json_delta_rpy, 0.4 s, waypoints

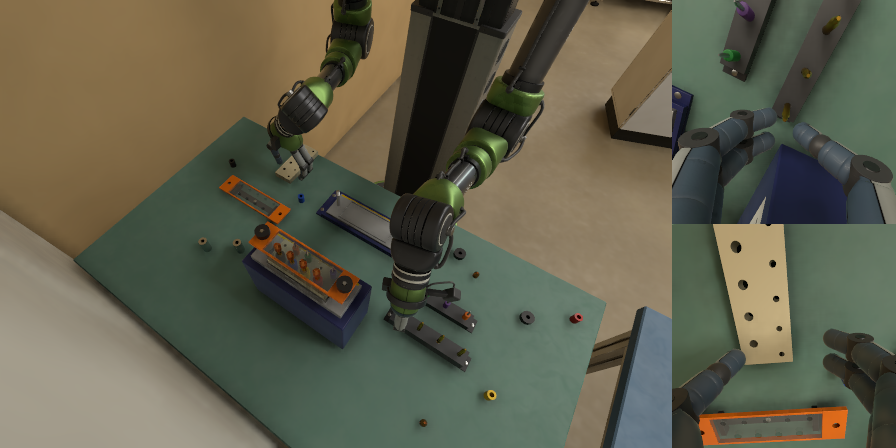R 379 -209 48, 0 -1 -100, 0 100 -1, 65, tips 0 -42 145, 12 41 147, -12 41 147. L 574 228 93, -10 2 -100, 94 34 -8, 14, tips 0 16 146, 12 -15 147, -12 -15 147. Base. Camera 825 255 763, -43 -31 -85, -56 83 -2

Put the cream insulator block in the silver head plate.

{"right": {"position": {"x": -41.4, "y": -15.6, "z": -6.2}, "rotation": {"roll": 0.0, "pitch": 0.2, "yaw": -0.5}, "thumb": {"thumb_x": 0.0, "thumb_y": -0.1, "thumb_z": 0.0}, "index": {"index_x": 0.0, "index_y": -0.1, "index_z": 0.0}, "middle": {"middle_x": 0.0, "middle_y": -0.1, "middle_z": 0.0}}, "left": {"position": {"x": -0.5, "y": -0.1, "z": 0.3}, "thumb": {"thumb_x": 0.0, "thumb_y": -0.3, "thumb_z": 0.2}, "index": {"index_x": 0.0, "index_y": -0.4, "index_z": 0.1}, "middle": {"middle_x": 0.0, "middle_y": -0.4, "middle_z": 0.1}}}
